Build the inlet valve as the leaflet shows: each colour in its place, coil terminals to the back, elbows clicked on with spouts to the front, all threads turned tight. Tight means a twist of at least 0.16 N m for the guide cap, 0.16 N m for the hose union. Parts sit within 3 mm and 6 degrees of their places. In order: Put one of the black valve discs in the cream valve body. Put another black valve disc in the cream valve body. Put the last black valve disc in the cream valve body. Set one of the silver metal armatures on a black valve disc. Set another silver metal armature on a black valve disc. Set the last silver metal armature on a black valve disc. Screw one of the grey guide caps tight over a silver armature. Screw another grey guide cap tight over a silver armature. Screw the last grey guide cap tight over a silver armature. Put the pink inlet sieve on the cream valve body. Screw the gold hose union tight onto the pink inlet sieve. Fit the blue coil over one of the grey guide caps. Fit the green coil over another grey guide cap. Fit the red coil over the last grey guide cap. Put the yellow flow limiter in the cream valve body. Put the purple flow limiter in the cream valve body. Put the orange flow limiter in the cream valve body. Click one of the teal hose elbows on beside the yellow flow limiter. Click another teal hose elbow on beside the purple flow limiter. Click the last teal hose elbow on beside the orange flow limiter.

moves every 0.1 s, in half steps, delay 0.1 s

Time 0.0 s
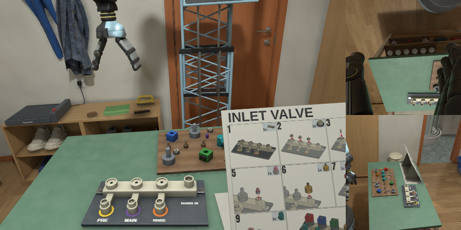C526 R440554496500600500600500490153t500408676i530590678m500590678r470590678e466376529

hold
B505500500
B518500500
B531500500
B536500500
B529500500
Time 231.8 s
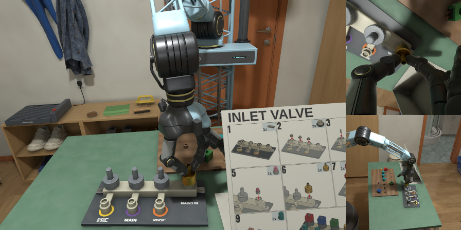C526 R507594369507600503591493540007t500483675i530608670m500514678r470605671e497466467

R501500502500594500500i500497502r500495502
R501500502500594500500i500495503r500497501
R501500502502594499500i500496502r500497501
R501500502502594499500
R501500502500594500500i500498501
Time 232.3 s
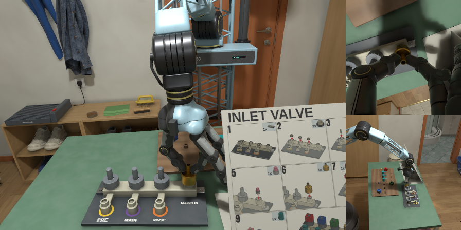C526 R507594369507600497589493454007t500483675i530604673m500513678r470597675e506459467

R501502502500594500500i500496502
R501502502500594500500
R501502502502594499500
R501502502500592500500i500497501
R501502502500582500500
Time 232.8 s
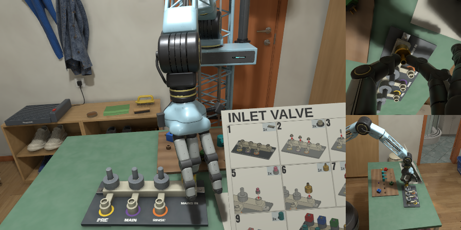C526 R507594369502600493520493402007t500483675i530600674m500513678r470595676e520455465

R503502500500564500500
R503502500501536502500i500497501
hold
R501502502500500500500
hold
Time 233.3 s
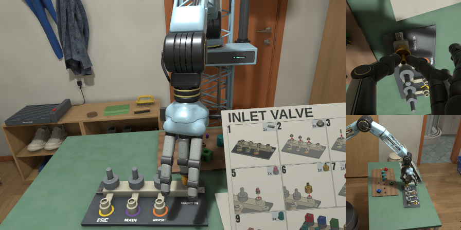C526 R507594369498600494472494404007t500483675i530595676m500513678r470595676e529454463

Rt500508497m500486495
Rt500502499m500497499
Rt500499500m500501500
hold
Rt500499500
R500500500t500498500m500500499
Rt500495500m500503500
Rt500492500i500513494m500509499r500512494
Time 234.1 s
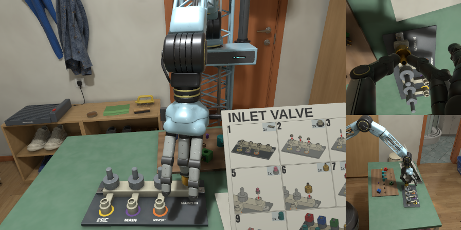C526 R507594369498600494473493404012t500481675i530595676m500516678r470595676e529454463

Rt500492500i500520489m500510499r500520489
Rt500495500i500523486m500507500r500520488
Ri500516488m500502500r500516489
Ri500510491r500511491
R500498500502490499500i500506495r500508494
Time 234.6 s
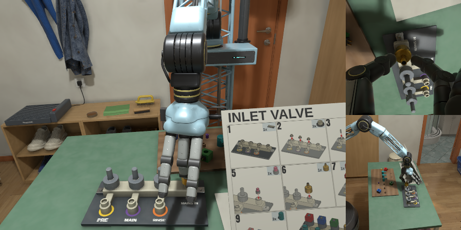C526 R507594369498600494473493404029t500474675i530619662m500525678r470618662e529454463

R499498506509464498500
R499498508513438500500i500502498
R498500504508416501500r500501499
R501498502503406500500i500501499
R498498501502404499500i500503497
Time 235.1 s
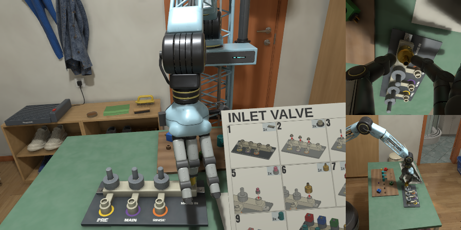C526 R507594370500600500524500403028t500473675i530621661m500525678r470624657e523456463

R500500500500406500500i500503497
R499502498499408498500i500504496
R499500498498408497500i500503497
R498498497498410497500i500503497
R499500496498410494500
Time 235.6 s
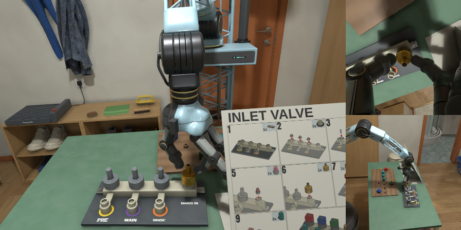C526 R507594370501600500590499457028t500473675i530620661m500525678r470625657e511458465

R499500496498410494500
R498500497499410493500i500503497
R499500496501410494500i500503497
R501500494502410496500i500506494
R502502499500408497500
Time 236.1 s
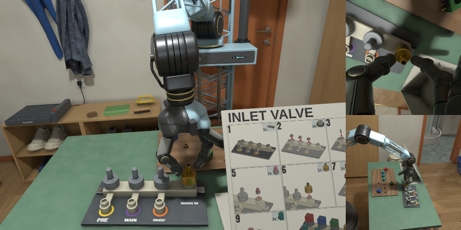C526 R507594369506600503591493541028t500473675i530617663m500525678r470625657e499465467

R500500500499410498500
R500500500500420500500
R502500499500436500500
R502502499500466500500
R500498500500490500500
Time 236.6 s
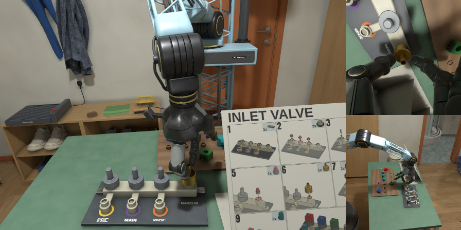C526 R508594369504600507541492591028t500473675i530619662m500525678r470625657e493471466

hold
hold
Rt500502500m500499500
Rt500504500m500496500
hold
Rt500504500m500496500
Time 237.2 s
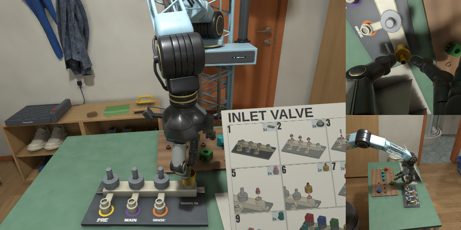C526 R507594369503600507540492591024t500476675i530619662m500523678r470625657e493471466

Rt500504500m500496500
Rt500504500m500496500
Rt500504500m500496500
Rt500504500m500496500
Rt500504500m500496500
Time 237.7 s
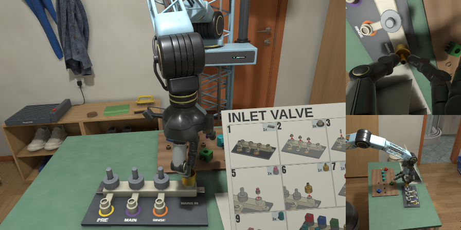C526 R507594369503600507540492591013t500481675i530619662m500517678r470625657e493471466

Rt500499500m500496500
Rt500501500m500499500
Rt500505498i500504497m500492497r500497503
Rt500511496i500500499m500485493r500493506
Rt500513494i500495504m500481491r500493506
R500500500500508500500t500512495i500492506r500492506
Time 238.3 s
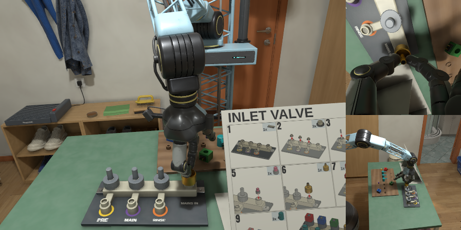C526 R507594369503600507540492591008t500483675i530619662m500514677r470621661e493471466

R500500500500536500500t500513495i500492506r500492506
R500500500500564500500i500492506r500492506
R501500502500582500500i500492505r500492505
R500500503500590500500i500493504r500492505
R500500503500594500500i500497502r500492505
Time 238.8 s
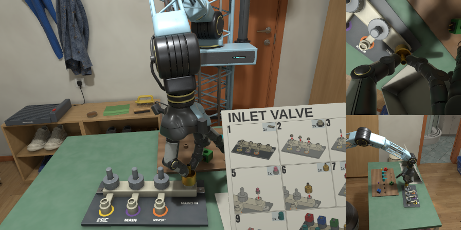C526 R507594369506600504580492560007t500483675i530607671m500514677r470609669e495468466

R500500503500594500500t500512495i500495502r500492505
R500500503500594500500
R501500502502594499500
R501500502502594499500i500495502
R501500502501594502500i500494503
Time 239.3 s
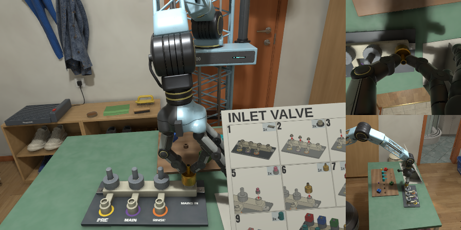C526 R507594369508600498597492476007t500483675i530600674m500514677r470600675e503461467

R501500502501594502500
R501500502500594500500
R500502503500594500500
R501502502500594500500
R501502502502594499500
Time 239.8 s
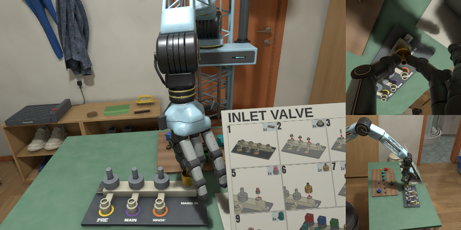C526 R507594369503600494542493409007t500484675i530595676m500514677r470600675e516456466

R501502502502590499500
R500502500501580502500
R500502500501560502500
R500502500500528500500
R498502501500506500500
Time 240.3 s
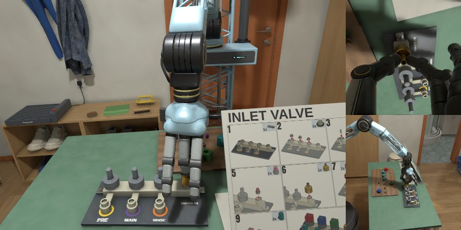C526 R507594369499600494473493404007t500484675i530595676m500514677r470600675e529454463

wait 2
R498500501t500506498m500489496
Rt500501500m500499500
R500500500t500499500m500501500
R498500501500496500500
R498502504507472499500t500499500
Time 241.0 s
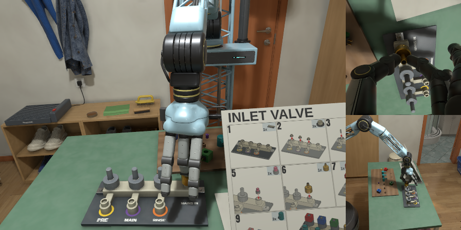C526 R507594369499600494473493404010t500483675i530595676m500516678r470600675e529454463

R499502508514446499500t500499500m500500499
R498502507512424499500t500495500m500503500
R500500503504408499500t500491500i500515492m500507499r500512493
R502500503500402500500t500488500i500517491m500511499r500515491
R503500500500402500500t500487500i500520487m500514499r500513491
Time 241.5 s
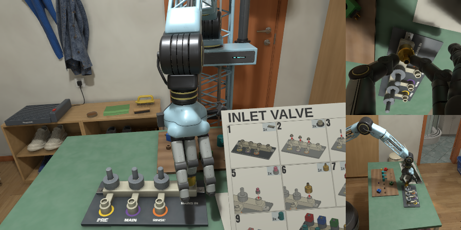C526 R507594370500600500527500404021t500479675i530597675m500523678r470602674e522457463

R499498498499406498500t500488500i500516489m500512500r500508494
R498500497498408497500i500513490m500506501r500505496
R499500498498408497500m500501501r500507494
R500500497498410497500i500503497r500506495
R499498496498416494500i500503497
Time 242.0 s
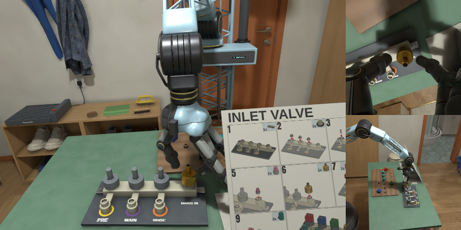C526 R507595370502600500592498461049t500464675i530622659m500536678r470614666e510459465

R499500496499426493500i500504496r500505496
R498506497499442496500r500505496
R500516497498470501500i500505496r500505496
R503526498r500505496
R503528498i500503497r500505496
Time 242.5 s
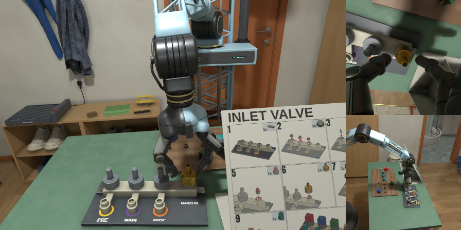C526 R507596369505600501598495520049t500463675i530622660m500535678r470617664e501464466

R499522498r500505496
Rr500505495
hold
Rr500504496
Rr500503497
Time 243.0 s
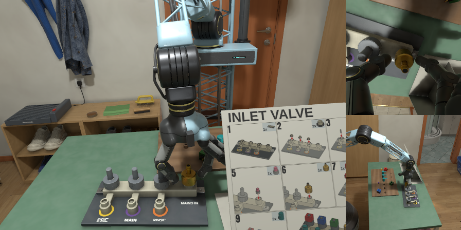C526 R507600369504600501598496519049t500463675i530625657m500535678r470620661e501466465

R501500502t500502500m500497500r500504496
R503500500t500504500m500495500
Rm500495500
R502500499t500504500m500495500r500505495
Rt500504500m500495500
Rt500504500m500495500
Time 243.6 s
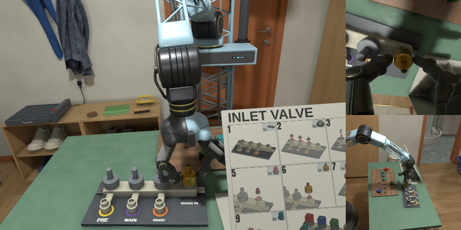C526 R507600369504600501598496519040t500467675i530625657m500530678r470619662e502466464

Rt500504500m500495500
Rt500504500m500495500
Rt500501500m500497499
Rt500506498i500496504m500488496r500503497
R500500500500508500500t500512496i500493506m500479492r500499501
R500500500500528500500t500515495i500493506m500475490r500496503
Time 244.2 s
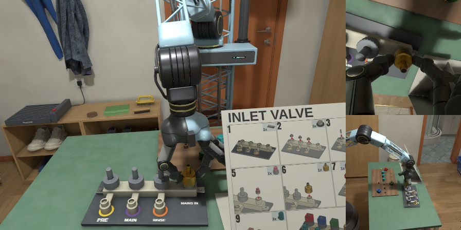C526 R508600369504600501598496519031t500471675i530624658m500525678r470618662e502466464

R500498500501550502500i500492506r500494504
R500498500501568502500t500515495i500492506r500494505
R500498500500578500500i500492506r500497502
R498498501500580500500i500492505r500499500
R500498500500580500500i500492505r500499501
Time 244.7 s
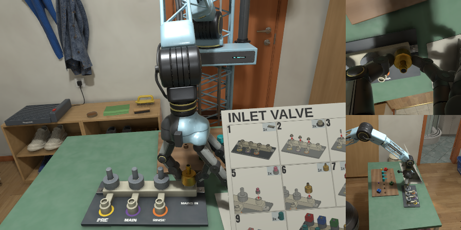C526 R508601369504600499593496463029t500472675i530611668m500524677r470609670e508463463

R501498502500580500500i500492505r500496503
R501498502500580500500i500492505r500495503
R501498502500582500500r500499501
R500500500500578500500
R500500500500566500500r500500499
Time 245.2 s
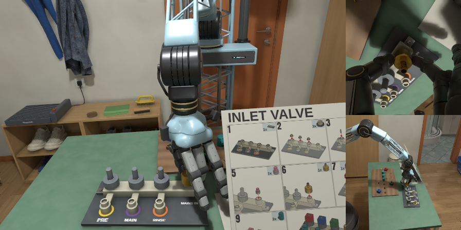C526 R508600369502600497542496409030t500471675i530600674m500525678r470606672e518460462

R497500500501554502500r500500499
R493500501501540502500t500516495m500476491r500499500
R490498500500532500500r500494503
R488498501500536500500
R487500503501538502500
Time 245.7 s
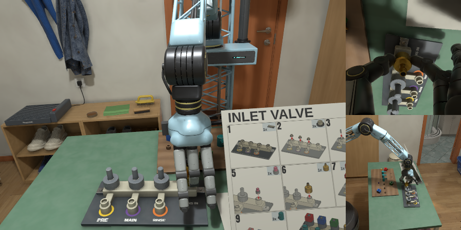C526 R509600369501600497502497400029t500472675i530600675m500524677r470602673e525459461

R491500502501534502500r500495502
R494500502500524500500
R496500501500512500500r500496501
hold
hold
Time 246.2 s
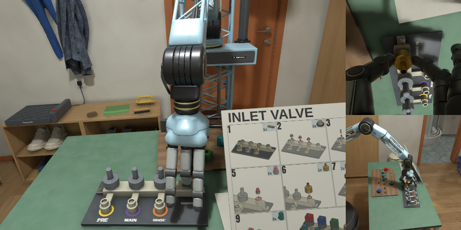C526 R508600369500600497479497402029t500472675i530600675m500524678r470595676e528459460

R497500502501514502500
R497500502501530502500
R497500502500536500500
R498500501500532500500
R497500502500522500500
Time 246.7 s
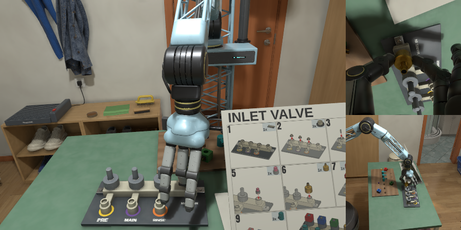C526 R508600369499600497461497408030t500472675i530600675m500525678r470594676e531459459

hold
hold
Rt500511497m500481494
R494498505t500504499m500493498
Rt500499500m500501500
R494498505501496502500
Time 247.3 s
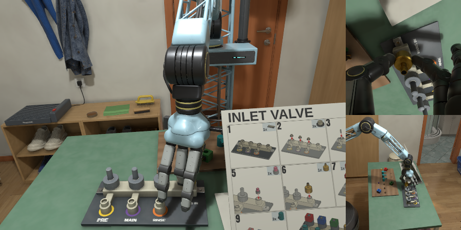C526 R508600368499600497455496411031t500472675i530600675m500526678r470594676e533459459

R495500504503474500500t500499500
R498502504503448500500m500499500
R498502507504424499500t500497500i500502499m500501500r500502499
R499500508504410499500t500493500i500509494m500507499r500511495
R499500506504406499500t500493500i500514491m500508499r500520489
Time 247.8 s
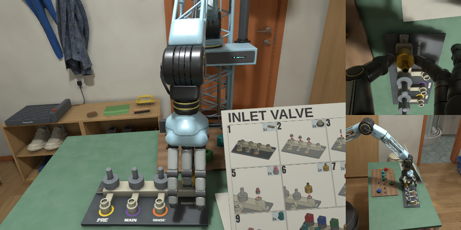C526 R507600370500600499497499400038t500469675i530600674m500530679r470595675e527460460

R500500503502408499500i500518487m500506499
R500500500500420500500i500516489m500504499r500515490
R500500500500436500500i500511491m500499500r500512491
R501500494496464498500i500506495r500510493
R498500491494488495500i500503497r500506495
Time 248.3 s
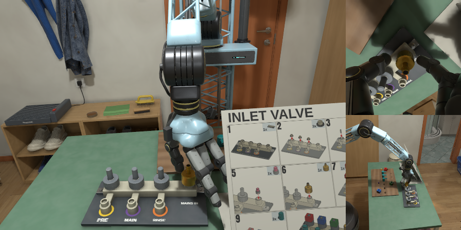C526 R508600370500600500565500424051t500463676i530622659m500537678r470620661e517461462

R498498494
Rr500501499
R502500499i500501499r500504496
hold
Rt500501500m500499500r500503497
Rt500504500m500496500
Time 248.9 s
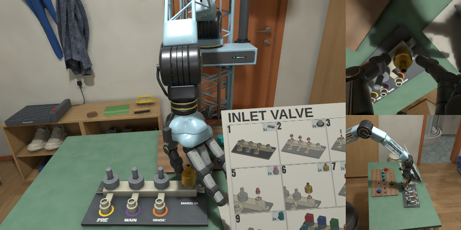C526 R507600369503600498566497425049t500463676i530624657m500535678r470622659e515461463

hold
R498500501t500504500m500496500r500503497
Rt500504500m500496500
Rt500504500m500496500
Rt500504500m500496500
